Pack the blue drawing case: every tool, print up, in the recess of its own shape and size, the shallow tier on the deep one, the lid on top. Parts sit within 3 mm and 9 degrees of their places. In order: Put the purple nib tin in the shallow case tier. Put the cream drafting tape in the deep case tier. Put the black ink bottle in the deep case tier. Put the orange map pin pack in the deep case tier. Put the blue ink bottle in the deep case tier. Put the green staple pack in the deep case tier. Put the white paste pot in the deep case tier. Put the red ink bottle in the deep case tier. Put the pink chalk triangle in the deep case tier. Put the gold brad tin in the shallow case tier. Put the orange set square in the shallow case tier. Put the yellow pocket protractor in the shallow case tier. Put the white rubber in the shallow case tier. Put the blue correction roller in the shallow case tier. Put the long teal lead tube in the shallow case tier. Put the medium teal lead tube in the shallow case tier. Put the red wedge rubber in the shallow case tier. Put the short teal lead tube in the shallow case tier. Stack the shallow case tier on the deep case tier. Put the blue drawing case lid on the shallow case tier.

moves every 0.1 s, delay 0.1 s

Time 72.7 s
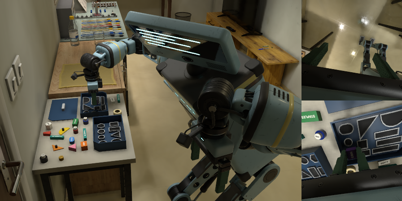C530 R434697581501600500482500598023e490637630 L536635395499600500463499593110e608597374

R501516516
R500509505
R500503501501501500500
hold
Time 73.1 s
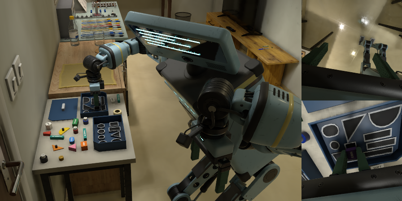C530 R434703587501600500483500599023e495638633 L536635395499600500463499593110e608597374

R500500500500500500500
hold
hold
R498503499
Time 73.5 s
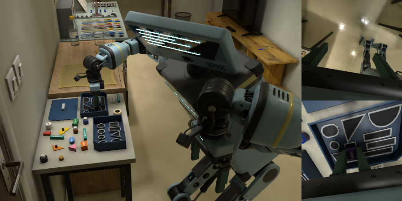C530 R434703588501600500483500599023e495638633 L536635395499600500463499593110e608597374

R497507498499499500500
R498509498
R499508499
R500508500
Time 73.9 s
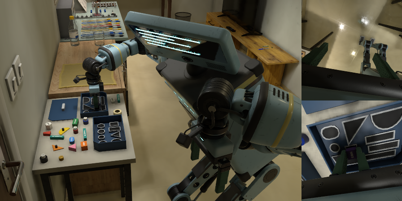C530 R433705587501600499483501598023e494638633 L536635395499600500463499593110e608597374

R500508500
R500505500
R500502500
hold
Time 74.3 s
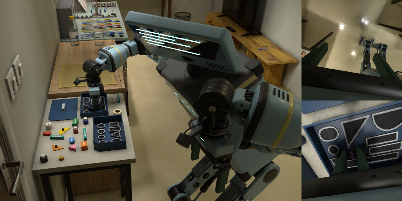C530 R433708587501600500483500598023e493638632 L536635395499600500463499593110e608597374

hold
R500501500500500500510
R500501500500500500509
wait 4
R500493500
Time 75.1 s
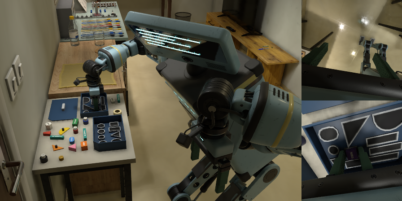C530 R433708587501600500483501598032e493638632 L536635395499600500463499593110e608597374

R500482500
R504472498500501500526
R512467496500502500500
R525472491500504500500
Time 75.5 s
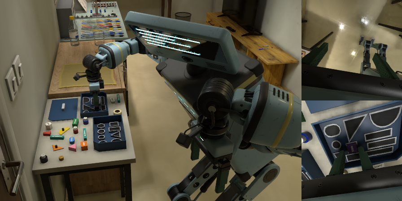C530 R434700586501600500483501599040e494637633 L536635395499600500463499593110e608597374

R541485485500507500500e520503509 Le500501500
R549498481500509500500
R549505481500509500500
R539508486500507499500
